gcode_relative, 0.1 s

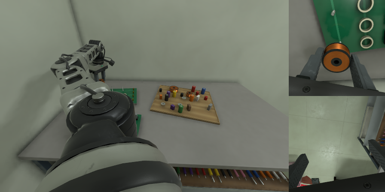R 353 -196 374, 0 0 -100, 0 100 0, 110. L 5 793 90, -8 7 -99, -64 -77 0, 48. Base. Head 72 33. Camera 68 85 406, 26 79 -55, 95 -31 0

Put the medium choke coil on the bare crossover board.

T2 G91 G1 X-1.7 Y-1.1 Z-1.3 A0.0 B0.0 C0.0 S37.3
